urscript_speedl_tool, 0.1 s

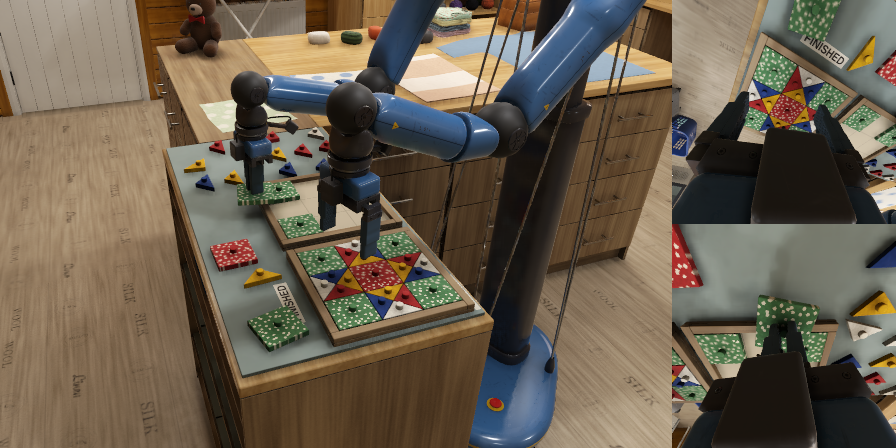R -170 658 1184, -1 100 1, -52 -1 86, 12. L 28 558 841, 0 100 0, -63 0 78, 94. Base. Camera 1610, 1 54 84, 100 -2 0

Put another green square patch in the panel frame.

speedl(in_tool([-0.214, -0.179, -0.006, 0.00, -0.03, -0.28]), a=5) # right
rq_move(254) # right
speedl(in_tool([0.000, 0.000, 0.000, 0.00, 0.00, 0.00]), a=5) # left
rq_move(0) # left
set_base([0.000, 0.000, 0.00])
